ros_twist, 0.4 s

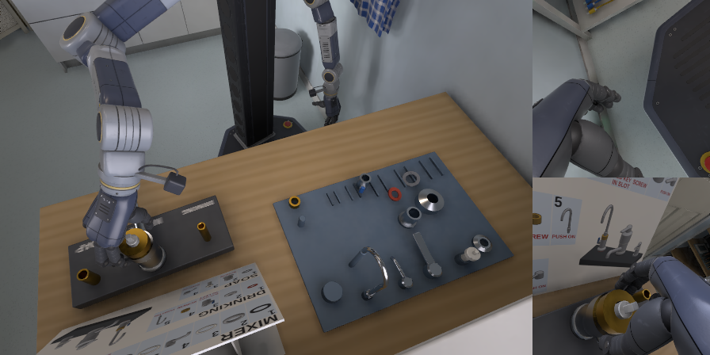R 422 -614 945, -1 0 -100, 45 -90 -1, 59, tips 15 9 125, 24 83 126, 6 84 126, -10 41 63, -21 39 58. L 82 239 436, -49 0 -87, -87 0 49, 96, tips 15 12 123, 21 -106 124, 4 -106 125, -13 -107 122, -28 -104 102. Base. Camera 718 -515 1505, -41 29 -86, 58 82 0

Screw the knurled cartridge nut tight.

right_twist: {linear: {x: -0.001, y: 0.001, z: 0.001}, angular: {x: 0.01, y: -0.01, z: 1.71}}
right_gripper: {position: 0.059}
right_thumb: {thumb_x: 0.000, thumb_y: 0.000, thumb_z: 0.000}
right_index: {index_x: 0.000, index_y: 0.000, index_z: 0.000}
right_middle: {middle_x: 0.000, middle_y: 0.000, middle_z: 0.000}
right_ring: {ring_x: 0.000, ring_y: 0.000, ring_z: 0.006}
right_little: {little_x: 0.000, little_y: 0.000, little_z: 0.000}
left_twist: {linear: {x: 0.000, y: 0.000, z: 0.000}, angular: {x: 0.00, y: 0.00, z: 0.00}}
left_gripper: {position: 0.096}
left_thumb: {thumb_x: 0.000, thumb_y: 0.000, thumb_z: 0.000}
left_index: {index_x: 0.000, index_y: 0.000, index_z: 0.000}
left_middle: {middle_x: 0.000, middle_y: 0.000, middle_z: 0.000}
left_ring: {ring_x: 0.000, ring_y: 0.000, ring_z: 0.000}
left_little: {little_x: 0.000, little_y: 0.000, little_z: 0.000}
cmd_vel: {linear: {x: 0.000, y: 0.000}, angular: {z: 0.000}}
